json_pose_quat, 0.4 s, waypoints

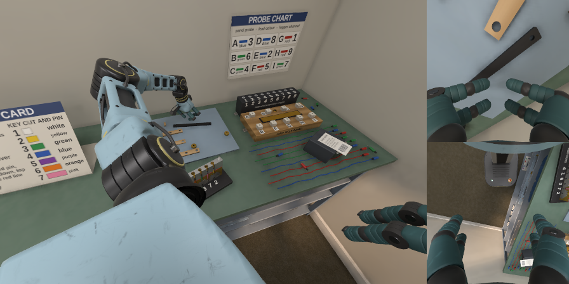R 282 -43 365, 0 0 -100, 0 100 0, 112, tips 19 -66 131, 19 66 131, -19 66 131, -19 -66 131. L 328 712 48, 21 8 -97, -37 93 0, 21, tips 18 19 109, 19 -19 109, -19 -18 109, -19 18 109. Base. Head 59 47. Camera 93 71 576, 35 58 -73, 86 -51 0
{"right": {"position": [0.282, -0.043, 0.365], "rotation": [0.001, 0.000, -1.000, 0.001], "gripper": 0.112, "thumb": [0.019, -0.066, 0.131], "index": [0.019, 0.066, 0.131], "middle": [-0.019, 0.066, 0.131], "ring": [-0.019, -0.066, 0.131]}, "left": {"position": [0.328, 0.712, 0.048], "rotation": [0.114, -0.189, 0.975, 0.021], "gripper": 0.021, "thumb": [0.018, 0.019, 0.109], "index": [0.019, -0.019, 0.109], "middle": [-0.019, -0.018, 0.109], "ring": [-0.019, 0.018, 0.109]}, "base": [0.000, 0.000, 0.000], "head": [1.033, 0.821]}

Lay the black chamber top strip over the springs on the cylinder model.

{"left": {"position": [0.312, 0.705, 0.052], "rotation": [0.041, 0.073, 0.996, -0.003], "thumb": [0.018, 0.019, 0.110], "middle": [-0.019, -0.019, 0.110], "ring": [-0.019, 0.019, 0.109]}}
